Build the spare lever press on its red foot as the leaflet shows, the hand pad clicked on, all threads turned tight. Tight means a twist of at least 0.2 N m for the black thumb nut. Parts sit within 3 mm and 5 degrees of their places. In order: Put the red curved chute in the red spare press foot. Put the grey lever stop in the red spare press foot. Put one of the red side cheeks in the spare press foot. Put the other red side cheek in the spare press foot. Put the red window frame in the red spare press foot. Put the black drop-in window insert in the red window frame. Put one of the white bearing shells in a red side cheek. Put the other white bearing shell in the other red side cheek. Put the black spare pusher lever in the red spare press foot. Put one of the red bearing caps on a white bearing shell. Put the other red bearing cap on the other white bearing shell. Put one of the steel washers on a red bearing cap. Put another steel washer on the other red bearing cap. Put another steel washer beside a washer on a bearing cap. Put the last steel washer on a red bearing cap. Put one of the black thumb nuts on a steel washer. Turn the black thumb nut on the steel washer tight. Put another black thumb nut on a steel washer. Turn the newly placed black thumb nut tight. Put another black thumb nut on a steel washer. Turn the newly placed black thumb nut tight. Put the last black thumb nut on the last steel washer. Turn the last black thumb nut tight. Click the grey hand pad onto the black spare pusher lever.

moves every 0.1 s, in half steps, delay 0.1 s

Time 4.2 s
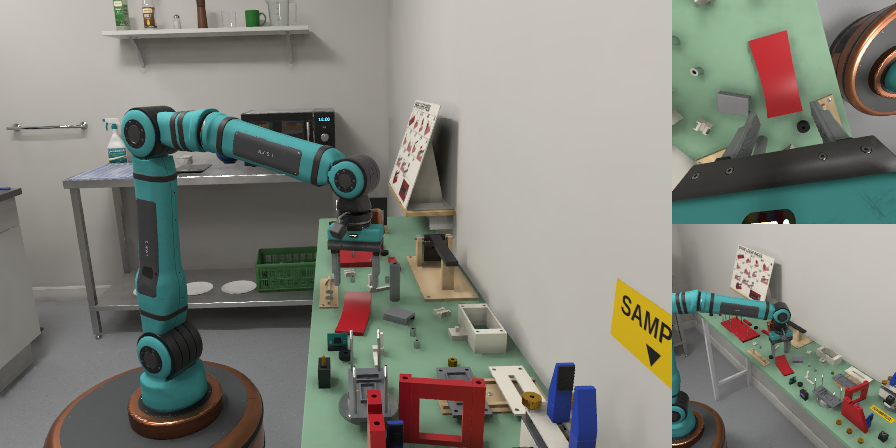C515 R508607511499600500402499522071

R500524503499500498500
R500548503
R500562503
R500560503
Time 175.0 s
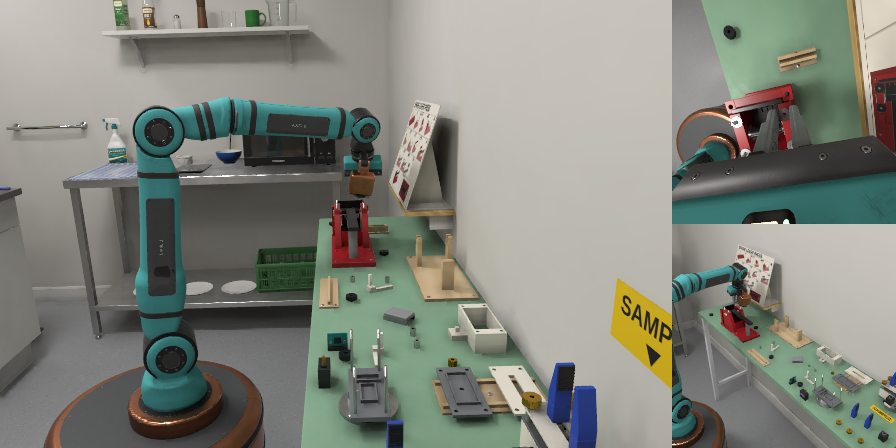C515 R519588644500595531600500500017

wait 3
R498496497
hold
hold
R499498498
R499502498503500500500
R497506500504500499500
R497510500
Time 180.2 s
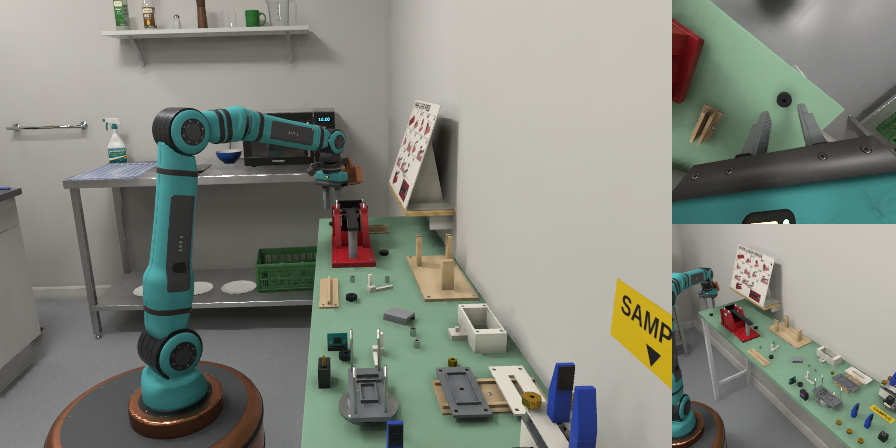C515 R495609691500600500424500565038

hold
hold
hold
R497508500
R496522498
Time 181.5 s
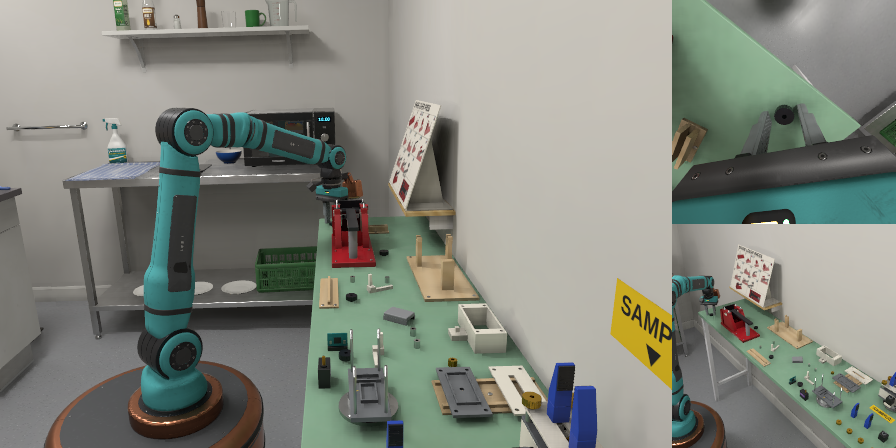C515 R495622691500600500424500564038

hold
hold
R497498500500500500462
hold
hold
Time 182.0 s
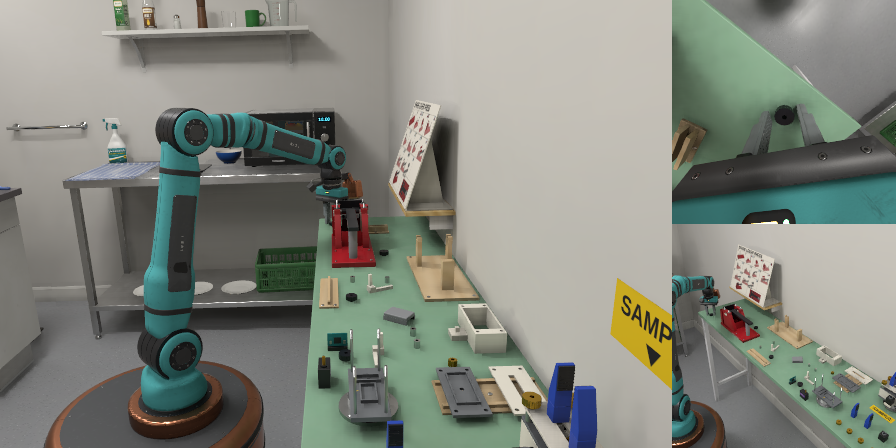C515 R495622691500600500424500564025

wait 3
R499494498
R498490497
R498480497
R498466494500496500500
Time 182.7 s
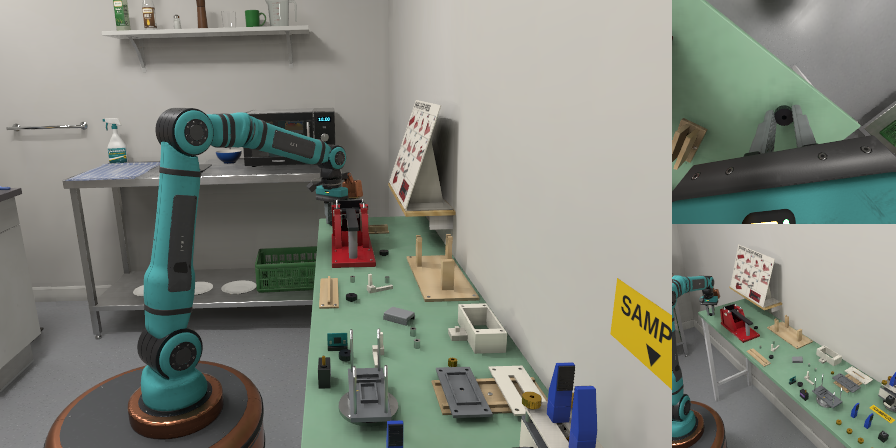C515 R495622691500600500424500564024

R499446488500488500500
R500426477500476500500
R501414462500458500500
R502410446500440500500
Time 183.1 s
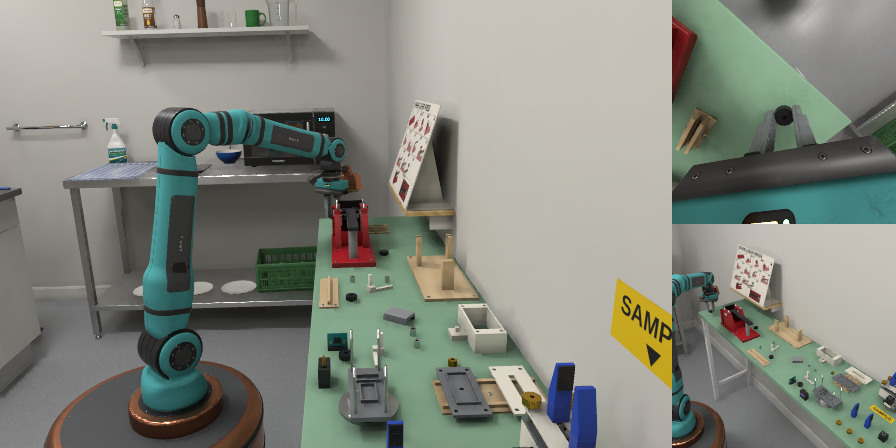C515 R495614689500600500419500558024

R503418432500424500500
R503430425500414500500
R503440418500408500500
R504446416500406500500
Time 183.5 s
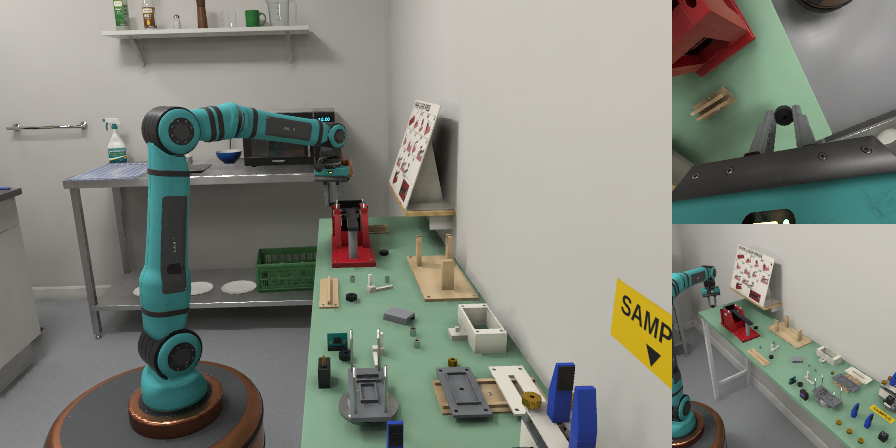C515 R496600678500600500401500515024

R503450415498406501500
R504452416498406501500
R504454416497404500500
R504454416499404498500
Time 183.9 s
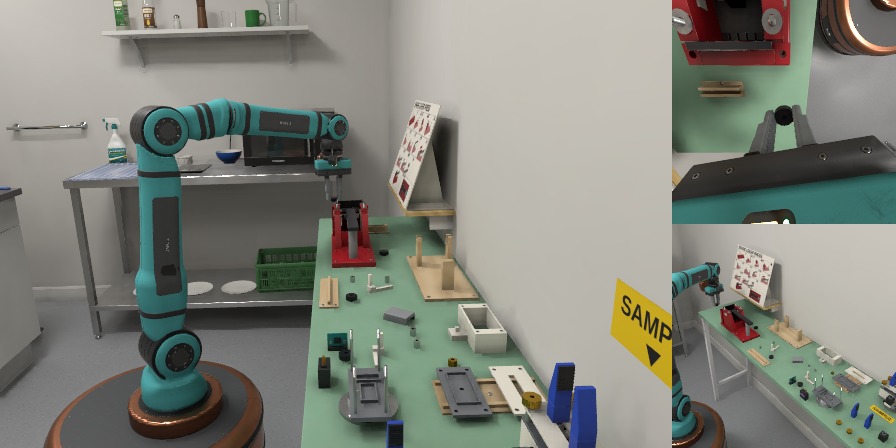C515 R497593665500600500407500464024

R503454415499404498500
R503454415500406500500
R504454416498406501500
R504456416498404501500
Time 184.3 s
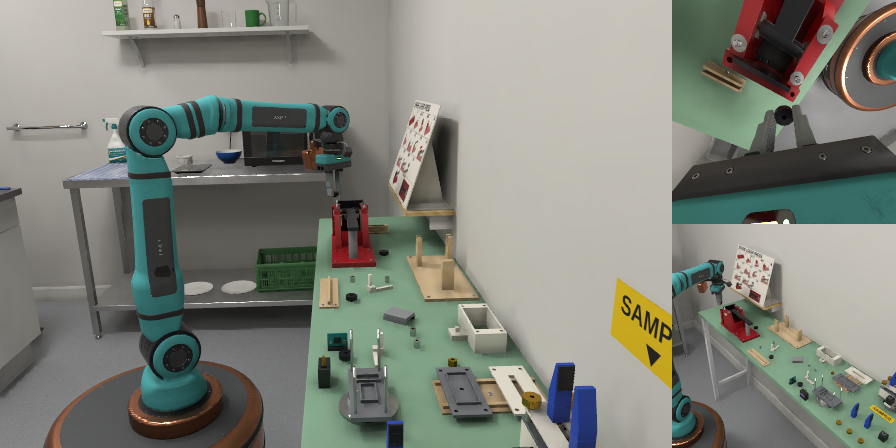C515 R497587653500600501432501427024

R504456416497404500500
R504460416499406498500
R504468419499410498500
R503480425500416500500
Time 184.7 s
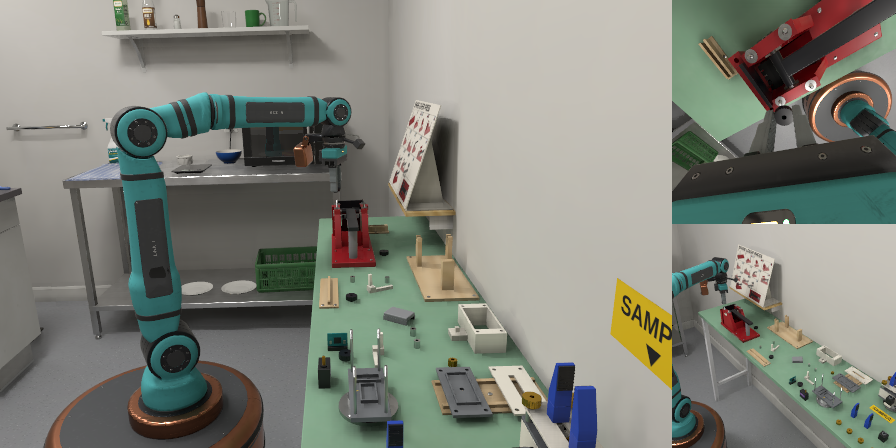C515 R499580639500600501483501401024

R503502438497430500500
R501522452497444500500
R499534468497464500500
R498536481500478500500
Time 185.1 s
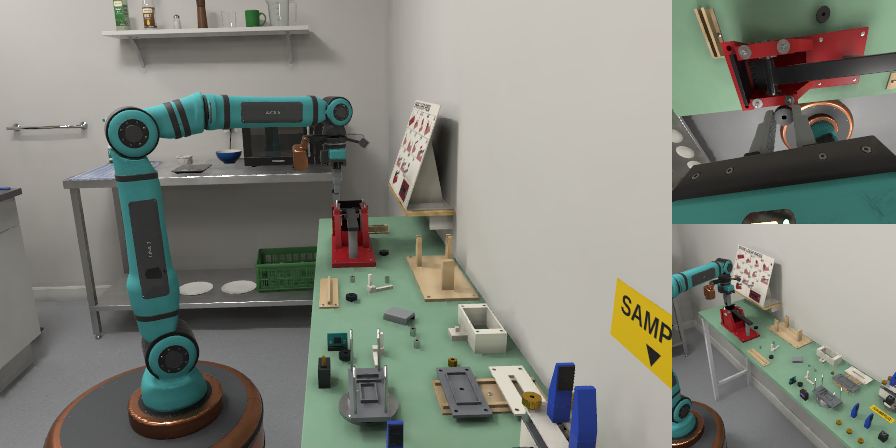C515 R499582631500600500515500401024

R499526488
R498516494
hold
R497502500
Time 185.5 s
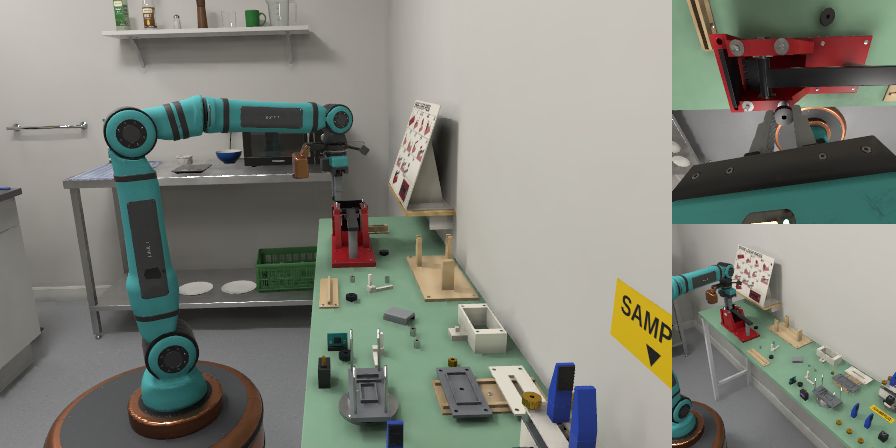C515 R499586629500600500521500402024

hold
hold
hold
R499502498
R500508500
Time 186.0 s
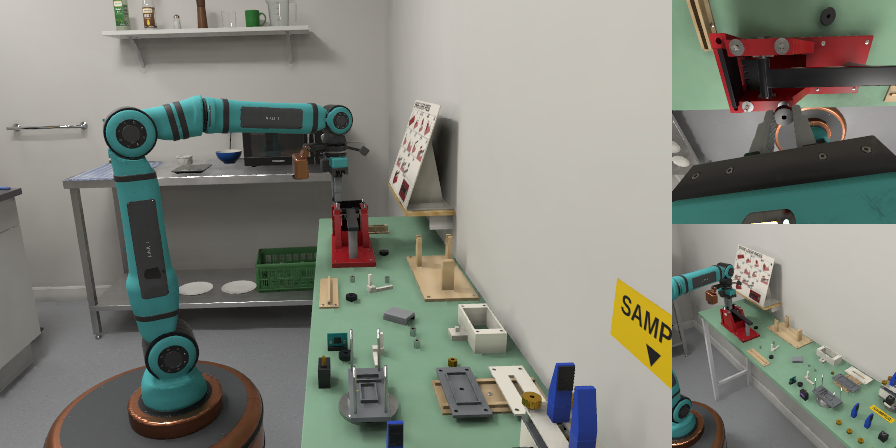C515 R499586629500600500521500402024

R500512500
R499516498
R497516500
R496514498
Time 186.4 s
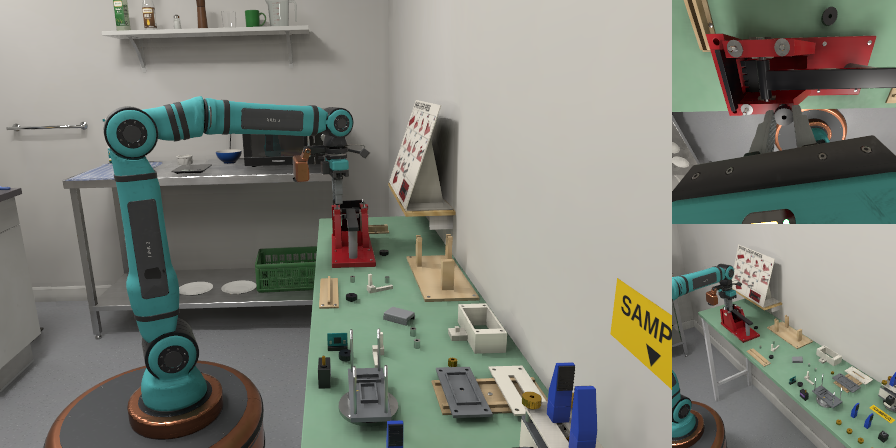C515 R499589629500600500521500402024

hold
hold
R499500498
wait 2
R499500498500542500500
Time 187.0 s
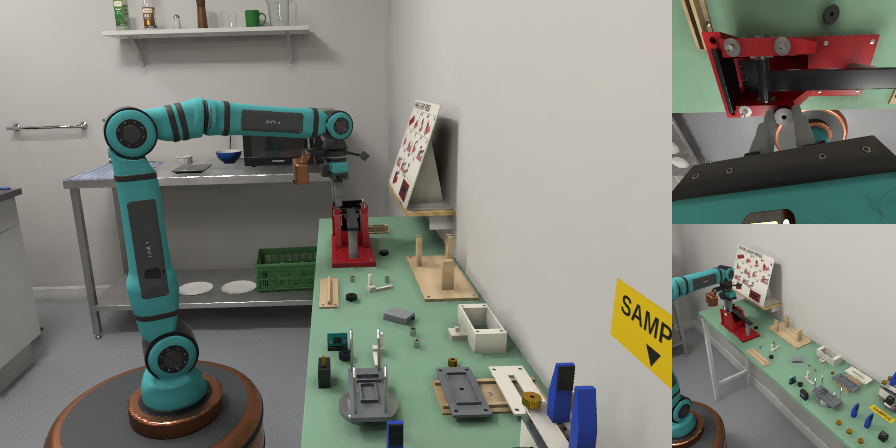C515 R499590630500600500521500402024

R499500498500586500500
R498500497500624500500
R498500497500638500500
R498500497500644500500
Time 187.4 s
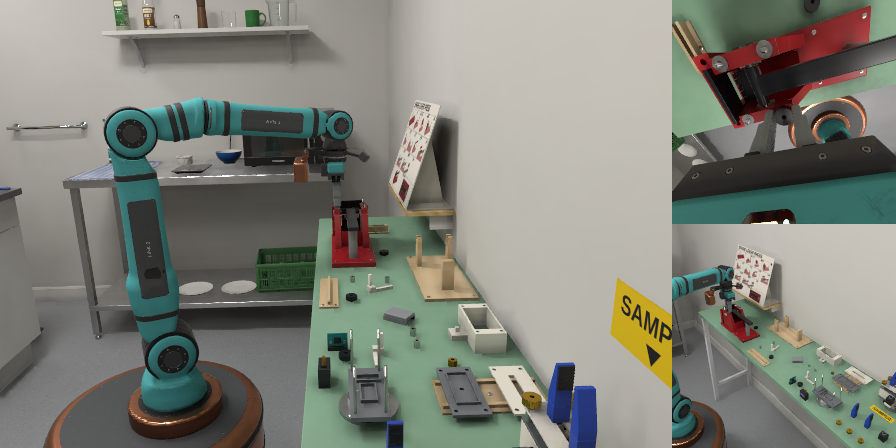C515 R499590630500600500487500401023

R498500497500644500500
R498500497500646500500
R498500497500646500500
R498500497500646500500
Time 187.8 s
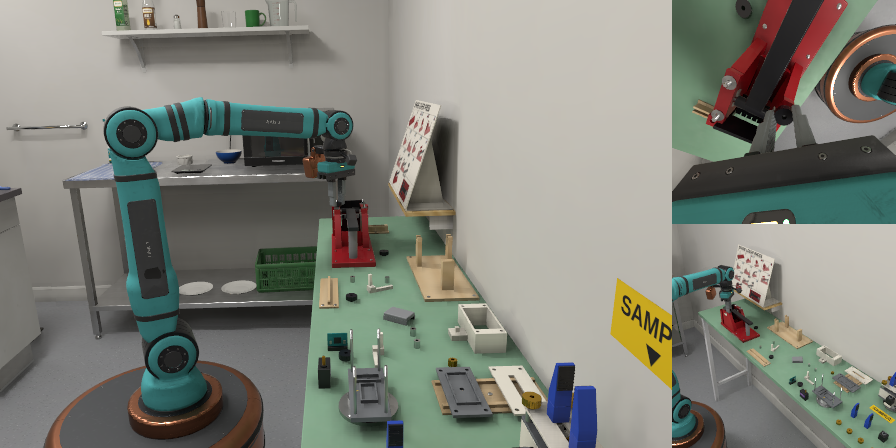C515 R499590629499600500416500446023

R498500497499646498500
R498500497499646498500
R496500498499646498500
R496500498500646500500
